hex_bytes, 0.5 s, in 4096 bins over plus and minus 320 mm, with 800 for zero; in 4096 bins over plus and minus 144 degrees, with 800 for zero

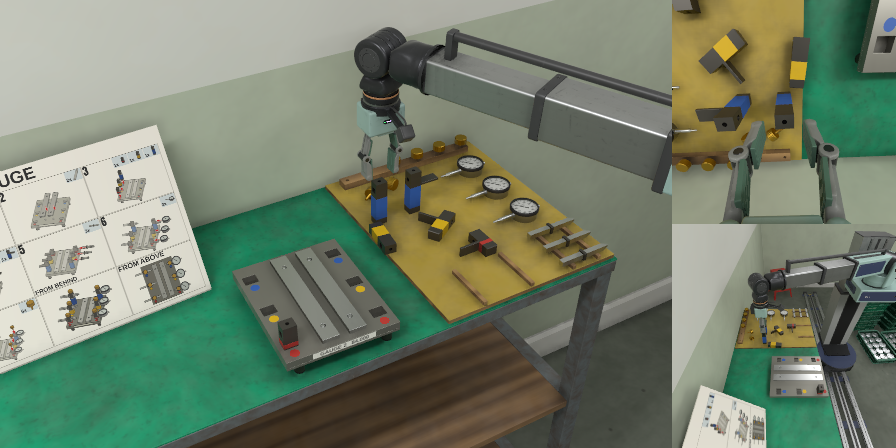R 60 791 1222, 0 100 0, -89 0 -45, 42. Base. Camera 926, -2 60 80, 100 3 0

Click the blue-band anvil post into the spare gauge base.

7F98058BC800800800908800800800
